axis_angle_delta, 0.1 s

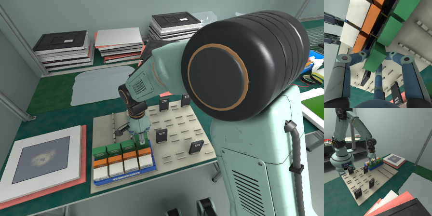R 394 193 867, -6 3 -100, 100 1 -6, 30, tips 0 -29 147, 17 12 145, -16 12 145. Base. Camera 52 190 1437, 63 -17 -75, -26 -96 0

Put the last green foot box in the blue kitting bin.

position: 0.0 0.0 -1.8; rotation: 0.35 -0.91 -0.21 0.1; gripper: 1.6; thumb: 0.0 0.7 -0.2; index: -0.3 -0.5 -0.1; middle: 0.3 -0.6 -0.2
base: 0.0 0.0 0.0
